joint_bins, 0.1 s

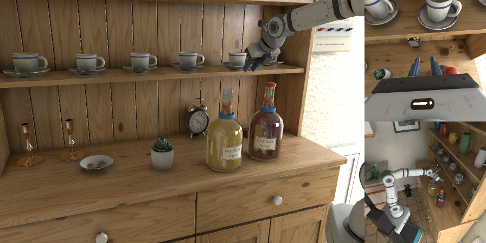R joints 44 1 104 -8 29 10, 460 -411 363, 46 -55 -69, -76 -65 0, 26. Torso joints 567. Base. Camera 339 780 521, 30 -90 -31, -95 -31 1

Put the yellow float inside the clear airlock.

139 132 125 143 129 108 61 128 128 128 128
